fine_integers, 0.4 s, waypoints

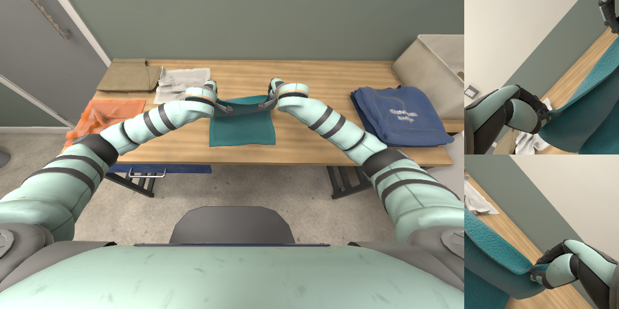R 591 -152 949, 37 0 -93, 93 0 37, 1, tips 15 32 105, 18 45 105, 6 45 104. L 564 69 960, 37 -1 -93, -93 0 -37, 0, tips 17 -38 102, 19 -46 105, 7 -43 104. Base. Head 0 57. Camera 110 0 1383, 46 0 -89, 0 -100 0
59132,-15199,94940,20148,20129,3866,96,1477,3155,10454,1809,4529,10476,627,4493,10440,56430,6853,96007,-20110,20210,-3973,0,1676,-3796,10183,1860,-4570,10505,653,-4296,10362,0,0,0,5,10003

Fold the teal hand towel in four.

55162,-15138,91293,19951,19930,4197,0,1868,6975,8052,1571,2153,9072,399,3381,9815,52084,6913,91931,-19864,19998,-4229,0,1873,-6788,8177,1538,-2082,9009,466,-3346,9826,3,-14,-2,-21,9992
